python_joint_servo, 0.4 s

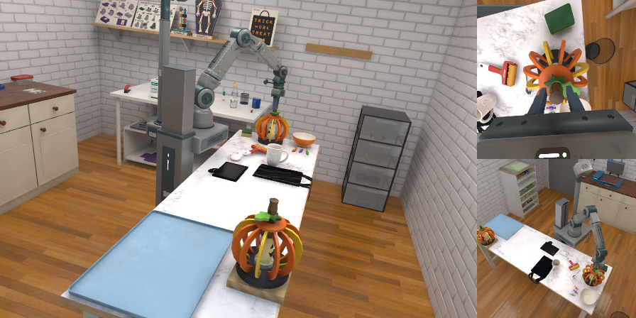R joints 27 29 -4 97 2 54 54, 518 -258 234, 0 -1 -100, 100 8 0, 38. Torso joints 568. Base. Camera -1508 -1006 738, 84 40 -38, 47 -88 11
arm.servo_j([0.466, 0.511, -0.063, 1.686, 0.035, 0.939, 0.948])
arm.gripper.move(0.038)
torso.move(0.568)
base.move(0.000, 0.000, 0.000)

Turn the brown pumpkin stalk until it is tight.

arm.servo_j([0.619, 0.516, 0.145, 1.686, -0.096, 0.940, 0.208])
